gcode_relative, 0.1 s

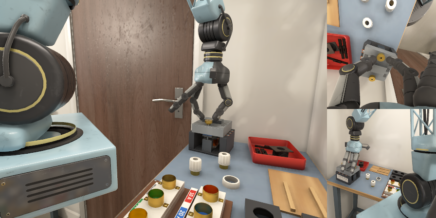R 550 37 143, -2 2 -100, -67 74 3, 25, tips 0 -25 176, 30 125 157, 0 23 178, -30 124 157. Camera 88 -397 264, 53 83 -17, 84 -54 0

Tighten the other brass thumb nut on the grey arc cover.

G91 G1 X-0.1 Y-0.5 Z-1.0 A0.0 B0.0 C9.1 S24.4
